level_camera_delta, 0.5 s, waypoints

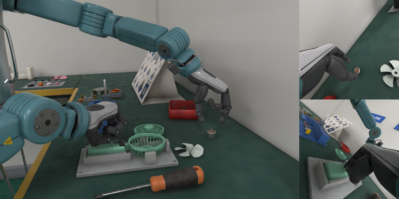R -82 228 503, 27 86 43, 48 -51 71, 0, tips 21 44 80, 17 47 124, 6 44 74. L 161 221 612, 0 100 0, -100 0 7, 23, tips 15 -21 125, 15 -74 126, 6 -43 74. Base. Camera 278, -1 26 97, 100 3 0

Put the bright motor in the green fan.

R501520496496500502500t500499500i503487494m500500500 L501538502500500500499t500500500i500500500m500500500 B500500500
